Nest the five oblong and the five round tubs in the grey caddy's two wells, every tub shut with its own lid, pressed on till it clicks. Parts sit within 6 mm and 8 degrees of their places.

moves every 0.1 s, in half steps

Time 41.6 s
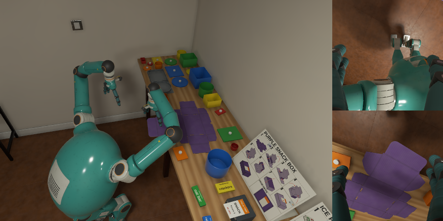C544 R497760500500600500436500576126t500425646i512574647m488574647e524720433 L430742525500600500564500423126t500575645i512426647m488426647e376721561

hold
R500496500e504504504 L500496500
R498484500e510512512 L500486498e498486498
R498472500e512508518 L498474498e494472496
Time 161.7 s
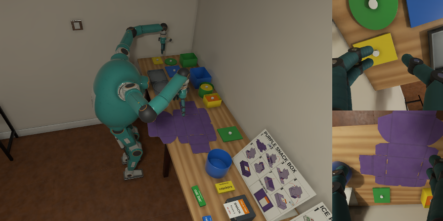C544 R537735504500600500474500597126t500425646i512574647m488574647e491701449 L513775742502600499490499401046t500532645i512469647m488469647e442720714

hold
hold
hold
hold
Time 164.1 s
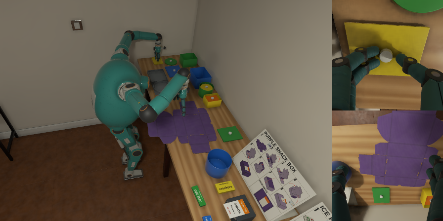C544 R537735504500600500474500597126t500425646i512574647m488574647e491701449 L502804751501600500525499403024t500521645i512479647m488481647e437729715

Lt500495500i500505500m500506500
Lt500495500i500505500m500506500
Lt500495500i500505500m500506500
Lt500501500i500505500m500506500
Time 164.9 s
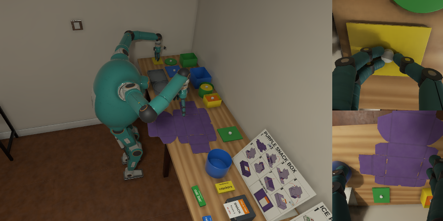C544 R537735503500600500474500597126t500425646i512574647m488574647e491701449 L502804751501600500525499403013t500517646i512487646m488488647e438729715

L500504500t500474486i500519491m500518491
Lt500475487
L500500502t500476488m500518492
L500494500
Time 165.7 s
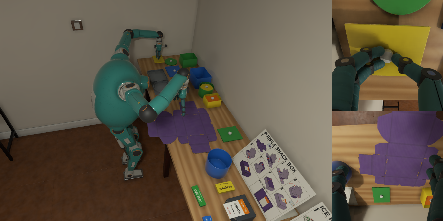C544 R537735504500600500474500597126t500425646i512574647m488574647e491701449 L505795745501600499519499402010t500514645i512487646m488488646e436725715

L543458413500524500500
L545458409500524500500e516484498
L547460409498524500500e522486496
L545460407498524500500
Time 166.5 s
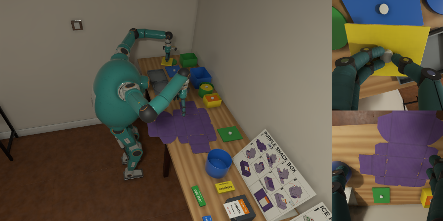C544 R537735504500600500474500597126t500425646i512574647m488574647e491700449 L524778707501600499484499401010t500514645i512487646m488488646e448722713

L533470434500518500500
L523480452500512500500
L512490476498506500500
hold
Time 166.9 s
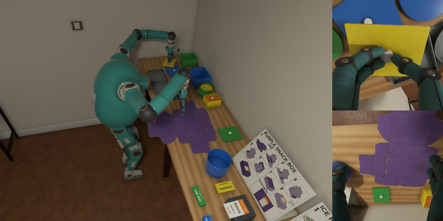C544 R537735503500600500474500597126t500425646i512574647m488574647e491700449 L529773696501600499474499403010t500514645i512487646m488488646e455723712

hold
B500500499
B500500495
B500500487
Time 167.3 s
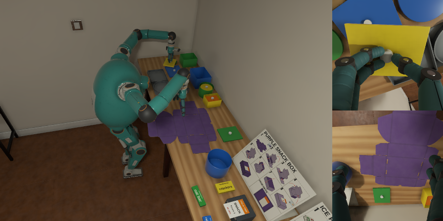C544 R536735503500600500474500597126t500425646i512574647m488574647e491700449 L530773695501600498474499404010t500514645i512487646m488488646e456723711

B500500478
B500500469
B500500461
B500500453
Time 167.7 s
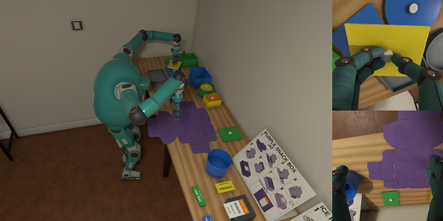C544 R528735493500600500485500599126t500425646i512574647m488574647e479700445 L542773685501600498463499407010t500514645i512487646m488488646e468723709

B500500445
B501499438
B501499433
B500500429
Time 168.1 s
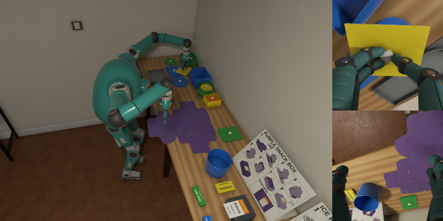C544 R511735477500600500504500600126t500425646i512574647m488574647e455700440 L562773663500600498446499416010t500514645i512487646m488488646e493723702

B500500425
B500500422
B500500421
B500500420
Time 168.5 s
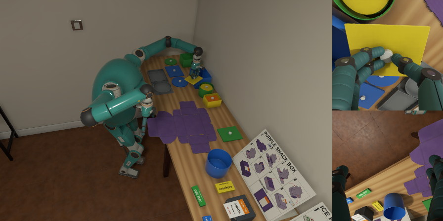C544 R485735463500600500528500596126t500425646i512574647m488574647e422700440 L580773631500600498427499431010t500514645i512487646m488488646e521723686

B500500421
B500500422
B501499425
B501499428
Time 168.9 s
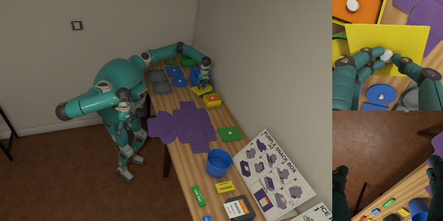C544 R458735455500600500550500587126t500425646i512574647m488574647e391700448 L589773596499600498413499450010t500514645i512487646m488488646e545723663

B500500433
B500500439
B500500445
B500500452
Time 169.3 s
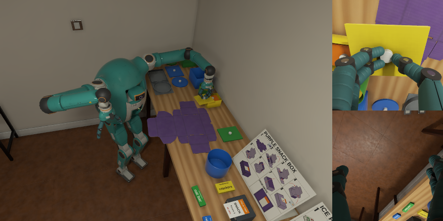C544 R436735454500600500565500576126t500425646i512574647m488574647e367700460 L590773569499600498406499467010t500514645i512487646m488488646e560723641

B500500460
B500500469
B500500477
B500500486
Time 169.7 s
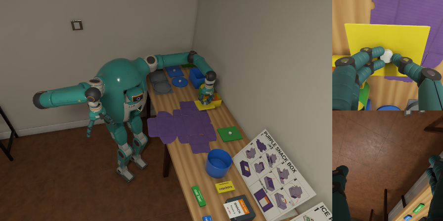C544 R426735455500600500571500570126t500425646i512574647m488574647e356700468 L589773556499600499403499475010t500514645i512487646m488488646e566723628

hold
hold
L504500502
L524506512
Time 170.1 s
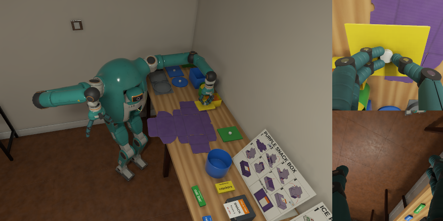C544 R425735455500600500572500570126t500425646i512574647m488574647e355700468 L590773555499600498403499476010t500514645i512487646m488488646e567723627

L550512523
L574518537
L589520543500498500500
L593522545
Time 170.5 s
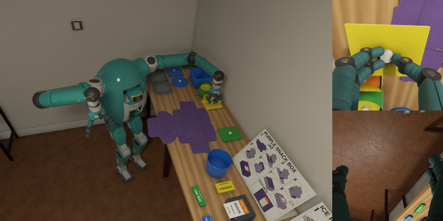C544 R425735455500600500572500570126t500425646i512574647m488574647e355700468 L607777563499600498403498475010t500514645i512487646m488488646e567725628

L589522541
L568516533
L548510523
L524504512
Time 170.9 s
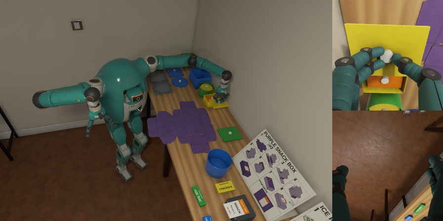C544 R425735455500600500572500570126t500425646i512574647m488574647e355700468 L621781570499600498403498475010t500514645i512487646m488488646e568727624

hold
L500500498500498498500
hold
L500500500
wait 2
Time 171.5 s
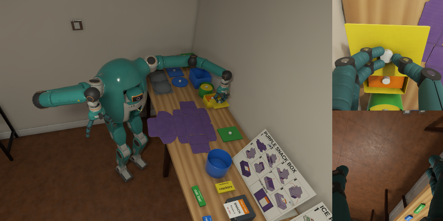C544 R425735455500600500572500570126t500425646i512574647m488574647e355700468 L621781570500600498403499474010t500514645i512487646m488488646e568727624

hold
L500498498
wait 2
Li500520491
hold
L496502510502502498500
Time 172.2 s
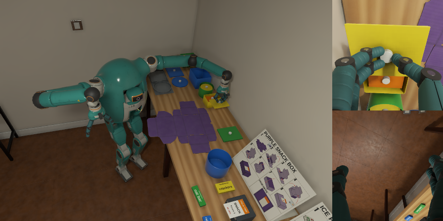C544 R425735455500600500572500570126t500425646i512574647m488574647e355700468 L621781570500600498403499474010t500514645i512487646m488488646e568727624

L490504528504502498500
L485506550506502498500
L477508568506502496500
L475512574504502496500e477472572
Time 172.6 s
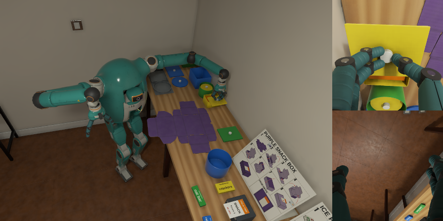C544 R425735455500600500572500570126t500425646i512574647m488574647e355700468 L618782580502600502403503476010t500514645i512487646m488488646e565725634

L477512570504502498500
L481512554504502498500
L486518534
L494518518
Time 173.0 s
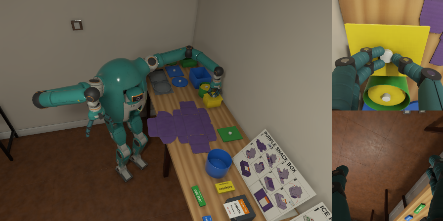C544 R425735455500600500572500570126t500425646i512574647m488574647e355700468 L614785592505600504403505477010t500514645i512487646m488488646e561721645

L498514508500500502500
L500508502
hold
hold
L500502500
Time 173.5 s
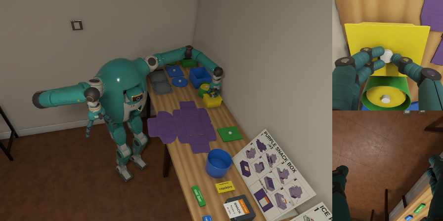C544 R425735455500600500572500570126t500425646i512574647m488574647e355700468 L613787593504600504403505477010t500514645i512487646m488488646e560721646

L500498500
L504498502
L506498502
L506498504
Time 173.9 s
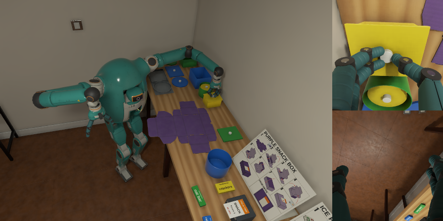C544 R425735455500600500572500570126t500425646i512574647m488574647e355700468 L614787593504600504403505477010t500514645i512487646m488488646e561721645

L506500506
L504500508
L502500508
L502502506500500502500
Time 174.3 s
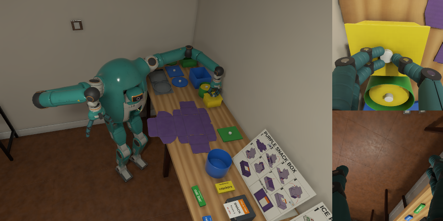C544 R425735455500600500572500570126t500425646i512574647m488574647e355700468 L615787595504600504403504477010t500514645i512487646m488488646e560721646

L502504504498500506500
L502504504494500506500
L500504504492500500500
L500504504492500498500
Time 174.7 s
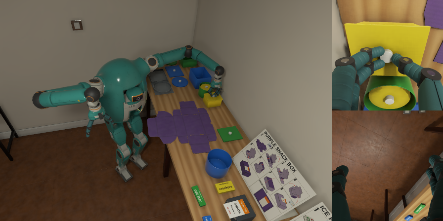C544 R425735455500600500572500570126t500425646i512574647m488574647e355700468 L615788596502600500403501477010t500514645i512487646m488488646e560721647

L500506504
L500516502498500500500
L500524502
L500526500
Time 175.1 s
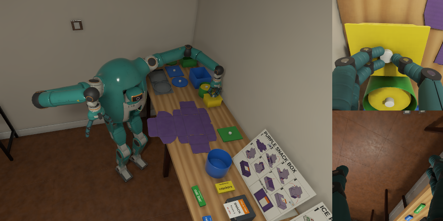C544 R424735455500600500572500570126t500425646i512574647m488574647e355700469 L615788596502600497403501477010t500514644i512487646m488488646e559721648

Li500518492m500519491
L500524502
hold
L500522502
L500512502
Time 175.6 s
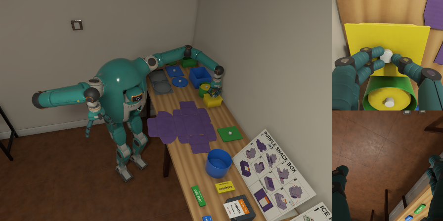C544 R424736455500600500572500570126t500425646i512574647m488574647e355700468 L615788596502600498403501477010t500514644i512487646m488488646e560721648

L500498502
L500486502
L500470500
L500446500
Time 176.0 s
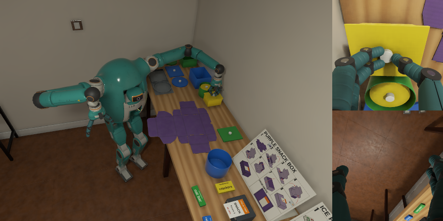C544 R425735455500600500572500570126t500425646i512574647m488574647e355700468 L615784596501600498403501477010t500514645i512487646m488488646e559720648

L500430500
L500412498
L496406498
L480424494500508500500
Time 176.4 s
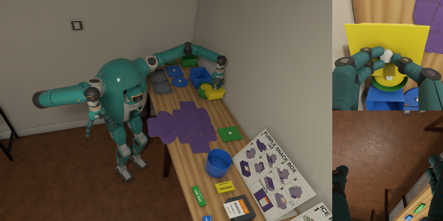C544 R425735455500600500572500570126t500425646i512574647m488574647e355700469 L614765596502600498403501478010t500514645i512487646m488488646e558715648

L462452486500518500500
L444470479500528500500
L434478475500534500500
L432484473500534500500
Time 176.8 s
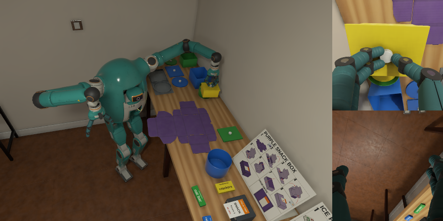C544 R425735455500600500572500570126t500425646i512574647m488574647e355700468 L602759591502600497400502500010t500514645i512487646m488488646e555711651

L436486475500532502500
L448488481500526502500
L464490488500518502500
L482494492500510502500
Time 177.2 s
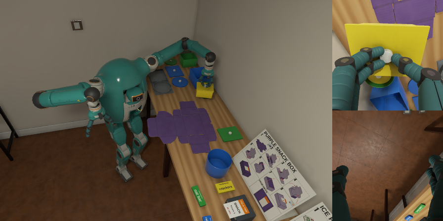C544 R425735455500600500572500570126t500425646i512574647m488574647e355700468 L592757588501600497401502517010t500514645i512487646m488488646e553709653

hold
L500500500
L500500500
hold
hold
